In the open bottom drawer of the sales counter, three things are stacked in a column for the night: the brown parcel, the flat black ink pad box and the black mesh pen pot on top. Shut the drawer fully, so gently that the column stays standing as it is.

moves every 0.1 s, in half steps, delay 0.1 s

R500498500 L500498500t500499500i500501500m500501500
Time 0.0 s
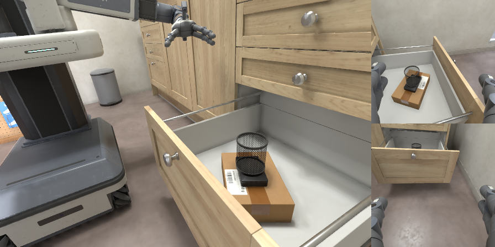C527 R390522271585546528537488408126t500425646i512574647m488574647e332488277 L497510413514536408401498485126t500575645i512426647m488426647e466482461

L505502493502498500500t500491500i500509500m500509500
L514506484504494501500t500488500i500512500m500512500
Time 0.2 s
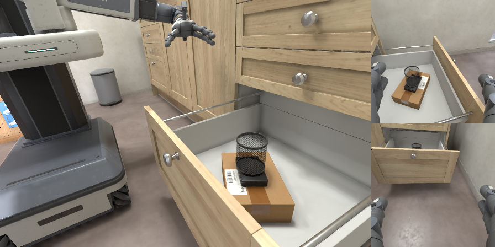C527 R390522271585546528537488408126t500425646i512574647m488574647e332488277 L498510413514536408401498485126t500574646i512427647m488427647e466482461

R498498500 L527514465506488501500t500489500i500511500m500511500
L539522451511484502500t500492500i500511500m500511500
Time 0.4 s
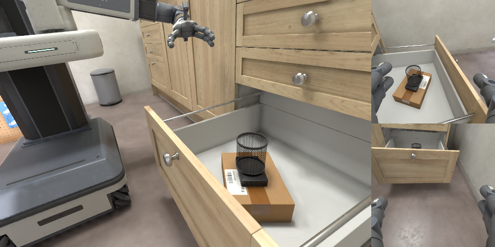C527 R390522271585546528537488408126t500425646i512574647m488574647e332488277 L500512409517538409402498481109t500564646i512438647m488438647e467482457

L546530434515478504500t500493500i500511500m500511500
L550534421519472503500t500494500i500511500m500511500
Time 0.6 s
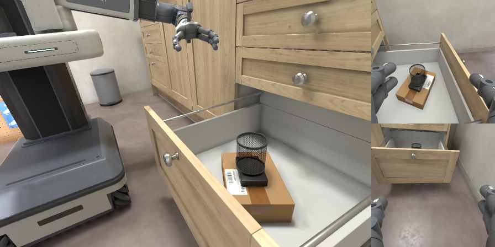C527 R390522271584546528537488408126t500425646i512574647m488574647e332488277 L504514405521542412403498476101t500560646i512442647m488442647e467482454

L548536413519468503500t500494500i500511500m500511500
L542534412521466503500t500494500i500511500m500511500
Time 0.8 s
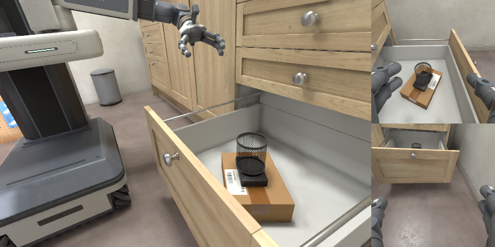C527 R390522271584546528537488408126t500425646i512574647m488574647e332488277 L511519394531549419407499464088t500556646i512451647m488451647e468482441

L532532412521466505500t500493500i500511500m500511500
L520528414523466504500t500492500i500511500m500511500
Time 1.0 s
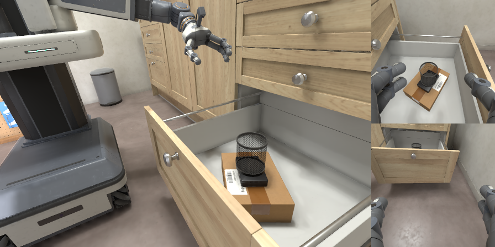C527 R390522271584546528537488408126t500425646i512574647m488574647e332488277 L514522387538554425410500456080t500553646i512456647m488456647e467482436

L509526417523464504500t500491500i500512500m500512500
L499522419521464503500t500491500i500512500m500512500
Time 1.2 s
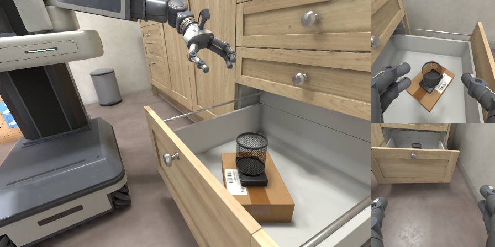C527 R390522271584546528537488408126t500425646i512574647m488574647e332488277 L516525379545560434416503445069t500548646i512462647m488462647e465482424

L487520421521466503500t500491500i500512500m500512500
L475518423521468505500t500490500i500513500m500513500
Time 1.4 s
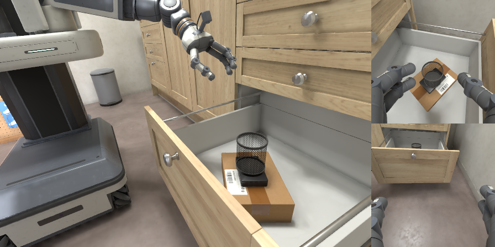C527 R390522271584546528537488408126t500425646i512574647m488574647e332488277 L515529369553567448425507434053t500541646i512471647m488471647e460481408

L466518427521468505500t500489500i500512500m500512500
L454516431521466505500t500488500i500506500m500506500
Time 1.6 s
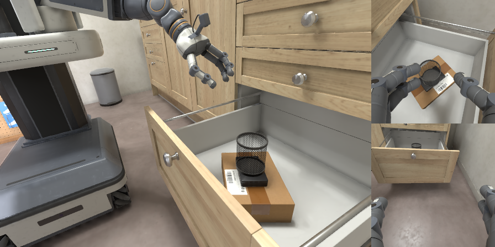C527 R390522270584546528537488408126t500425646i512574647m488574647e332488277 L513530363556570456431510428043t500537646i512477647m488477647e458481402

L441516437521466505500t500487499i500505499m500505499
L430516443521466503500t500487499
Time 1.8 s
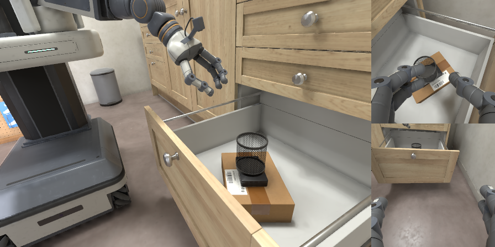C527 R390522270584546528537488408126t500425646i512574647m488574647e332488277 L508532356560574468439515422031t500529646i512481647m488481647e453481391

L421520448521466503500t500492498i500508498m500508498
L411522454521466505500t500497500i500501500m500501500
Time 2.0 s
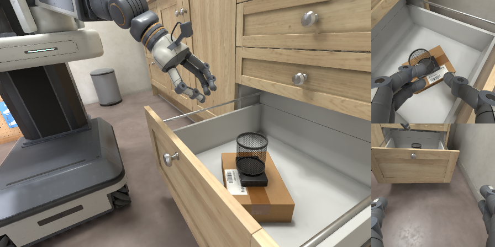C527 R390522270584546528537488408126t500425646i512574647m488574647e332488277 L500534351562576481449521417022t500522645i512483646m488483646e446481381

L405528463521466505500t500494498i500504499m500504499
L400534472519468503500t500485495i500509497m500509497
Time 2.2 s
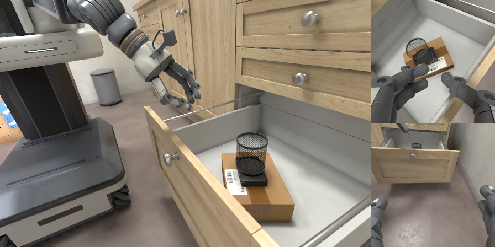C527 R390522270584546528537488408126t500425646i512574647m488574647e332488277 L491537346562578494458526413017t500520645i512485646m488485646e439482371

L402546482517472503500t500498500i500501500m500501500
L407556491517474503500t500504502i500495501m500495501
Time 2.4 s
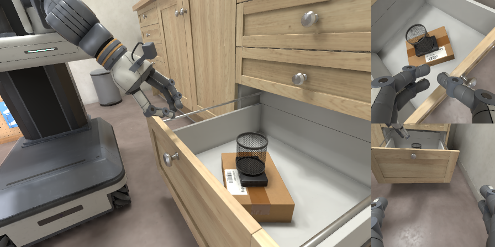C527 R390522270584546528537488408126t500425646i512574647m488574647e332488277 L481541344562578506468532411004t500511642i512490644m488490644e432485362

L419566501515476504500i500493502m500493502
L434572507511480504500
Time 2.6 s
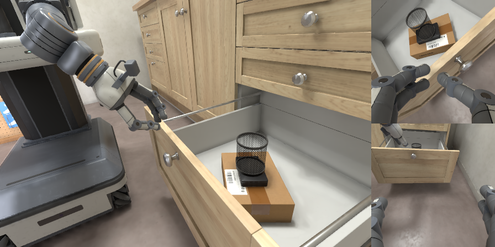C527 R390522270584546528537488408126t500425646i512574647m488574647e332488277 L471547344561578516476537410012t500516644i512486646m488486646e425489356

L454570514509486505500
L472564515507490503500
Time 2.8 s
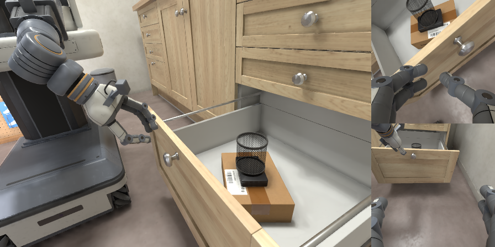C527 R390522270584546528537488408126t500425646i512574647m488574647e332488277 L465555345559578522481540410017t500518645i512484646m488484646e421496352

L486550514505492503500
L492536511
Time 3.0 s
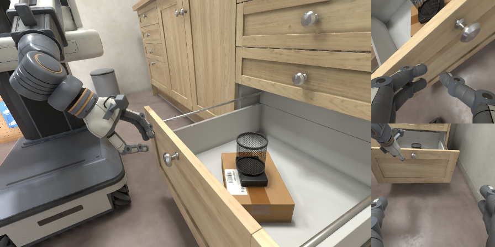C527 R390522270585546528537488408126t500425646i512574647m488574647e332488277 L463562346558578526484542411017t500518645i512484646m488484646e419501351

L495520507
L498506502500498500500
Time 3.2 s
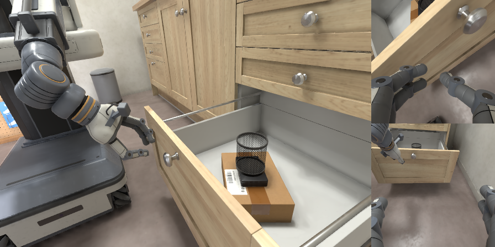C527 R390522270585546528537488408126t500425646i512574647m488574647e332488277 L462565347557578527484543411017t500518645i512484646m488484646e419505351

hold
L500498500500500500500
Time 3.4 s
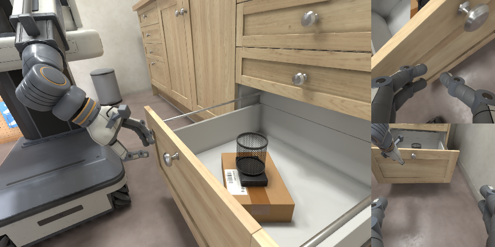C527 R389522270585546528537488408126t500425646i512574647m488574647e332488277 L462565347556578528485543411017t500518645i512484646m488484646e419506351

hold
L505498503
L511496506
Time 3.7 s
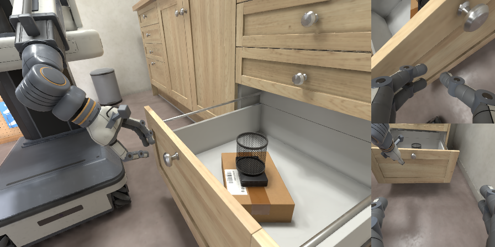C527 R390522270585546528537488408126t500425646i512574647m488574647e332488277 L462566347556578528485543411017t500518645i512484646m488484646e419506351

L518496511
L525496514
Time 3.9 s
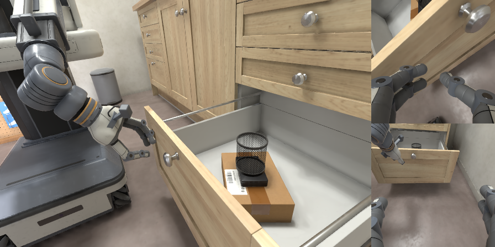C527 R390522270585546528537488408126t500425646i512574647m488574647e332488277 L463565348556578528485543411017t500518645i512484646m488484646e420506351

L529496516
L529496516
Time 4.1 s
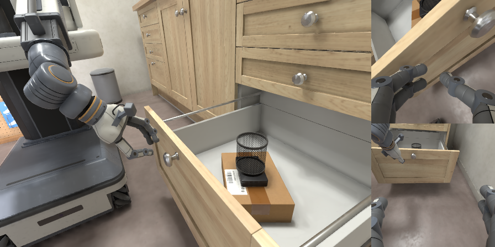C527 R390522270585546528537488408126t500425646i512574647m488574647e332488277 L465565349556578528485543411017t500518645i512484646m488484646e422506352

L533498517
L542498521498498500500
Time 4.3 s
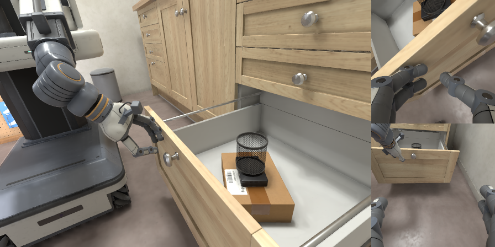C527 R389522270585546528537488408126t500425646i512574647m488574647e332488277 L468565351556578528485543411015t500518645i512487645m488484646e425505354

L557498527496498499500i500494502
L566498532494498499500i500493502
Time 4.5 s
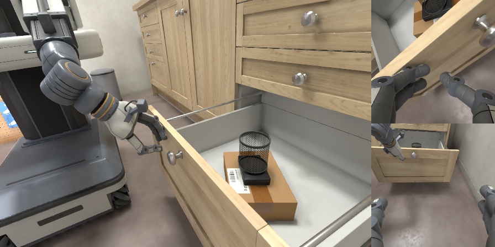C527 R389522270585546528537488408126t500425646i512574647m488574647e332488277 L472565352556578528486542411015t500518645i512488645m488484646e427505355

L577498536494496499500i500492503
L586498541494496499500i500491503
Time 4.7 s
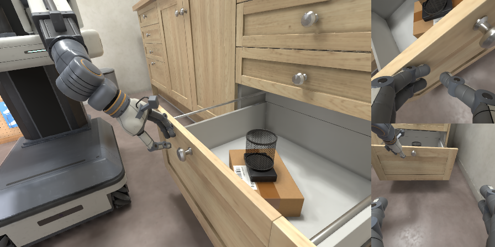C527 R389522270585546528537488408126t500425646i512574647m488574647e332488277 L478565355556578527487541410015t500518645i512488645m488484646e431505357

L593498546491494497500i500490504
L595498549489494498500i500489504
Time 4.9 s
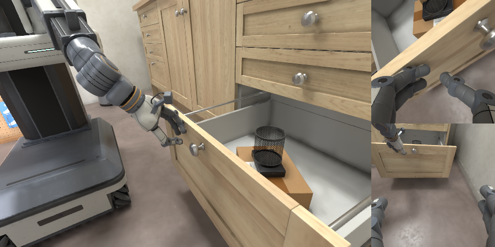C527 R390522270585546528537488408126t500425646i512574647m488574647e332488277 L488565360556579526489538408015t500518645i512488645m488484646e442505362

L597498549489492498500i500488504
L597498549489492498500i500487504
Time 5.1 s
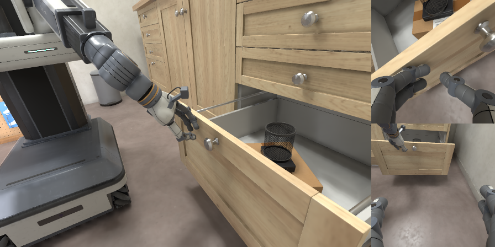C527 R390522270585546528537488408126t500425646i512574647m488574647e332488277 L497565364556579524491535407015t500518645i512488645m488484646e450505366

L597498549489492498500i500486504
L596498551489492498500i500485504
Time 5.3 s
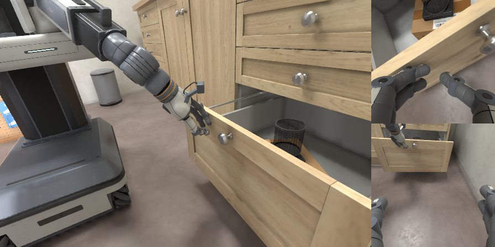C527 R389522270585546528537488408126t500425646i512574647m488574647e332488277 L504565368556580523493533406015t500518645i512488645m488484646e454505368

L596498551489492498500i500484504
L596498551489492498500i500483505
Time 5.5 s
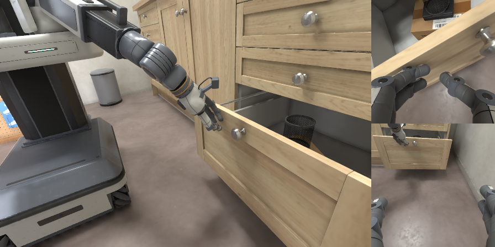C527 R390522270585546528537488408126t500425646i512574647m488574647e332488277 L514565372556580522496529404015t500518645i512487645m488484646e462505372

L593496549489492498500i500482505
L591496548489492498500
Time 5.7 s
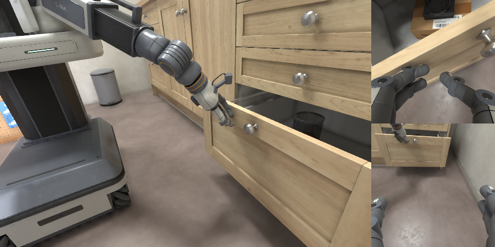C527 R390522270585546528537488408126t500425646i512574647m488574647e332488277 L525565378555581520499525403016t500518645i512486646m488484646e474505378

L582496543491494497500i500483504
L573498539494494499500i500485503
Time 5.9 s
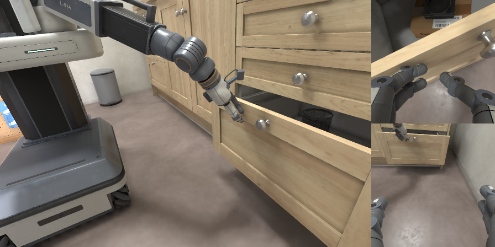C527 R390522270585546528537488408126t500425646i512574647m488574647e332488277 L532565381555581519501522402017t500518645i512483647m488484646e478505380

L562496532496496499500
L555496527496496499500i500490501
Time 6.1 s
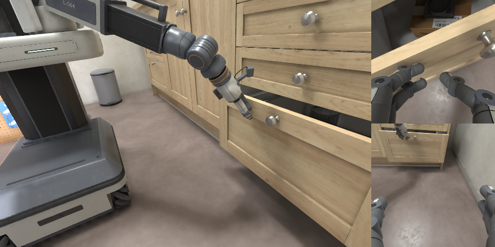C527 R390522270585546528537488408126t500425646i512574647m488574647e332488277 L539565385555581518503520402019t500518645i512479648m488484646e485505384

L545496525i500491501
L538496520496498499500i500492501
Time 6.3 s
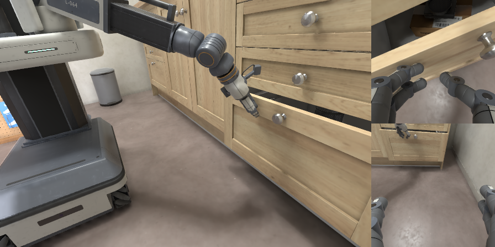C527 R390522270585546528537488408126t500425646i512574647m488574647e332488277 L545565387555582518505519402020t500518645i512479648m488484646e490505386

L531496517i500493501
L527496514i500494501
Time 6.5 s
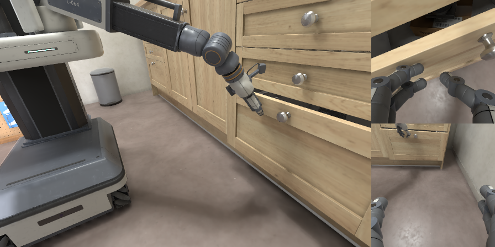C527 R390522270585546528537488408126t500425646i512574647m488574647e332488277 L548565389555582517505517402019t500518645i512479647m488484646e493505387

L522496513
L520496511500498498500i500495501
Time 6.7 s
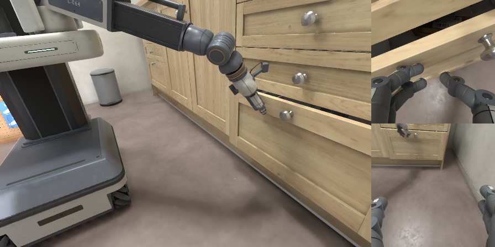C527 R390522270585546528537488408126t500425646i512574647m488574647e332488277 L551565390555582517506517402019t500518645i512479647m488484646e496505388

L518496509i500496502
L518496509i500496502
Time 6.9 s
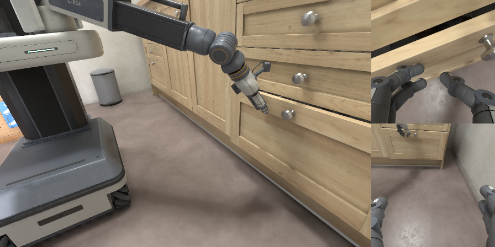C527 R390522270585546528537488408126t500425646i512574647m488574647e332488277 L553565391555582517506517402019t500518645i512480647m488484646e497506389

L517496507498500500500i500497502
L515496508
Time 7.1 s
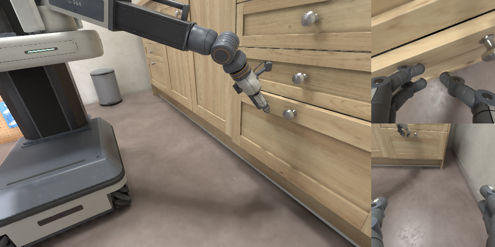C527 R390522270585546528537488408126t500425646i512574647m488574647e332488277 L554565392555582518507517402019t500518645i512480647m488484646e499506390

L511498506i500498501
L509498505
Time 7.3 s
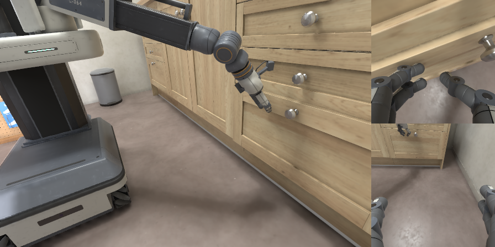C527 R390522270584546528537488408126t500425646i512574647m488574647e332488277 L556564393555582517507516402019t500518645i512479648m488484646e500505390

Li500503499
L502496502i500504498
